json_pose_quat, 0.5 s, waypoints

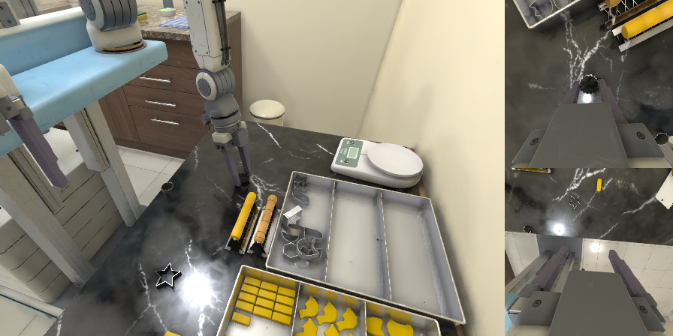R 524 -310 244, 0 0 -100, 0 -100 0, 80. L 667 45 17, 26 -10 -96, -35 -94 0, 36. Camera 836 -427 473, -22 73 -65, 96 29 1
{"right": {"position": [0.524, -0.310, 0.244], "rotation": [0.000, 1.000, 0.000, 0.000], "gripper": 0.080}, "left": {"position": [0.667, 0.045, 0.017], "rotation": [0.024, 0.974, -0.177, 0.138], "gripper": 0.036}}

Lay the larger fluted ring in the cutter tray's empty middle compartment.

{"left": {"position": [0.678, 0.044, 0.055], "rotation": [0.025, 0.974, -0.174, 0.139], "gripper": 0.033}}
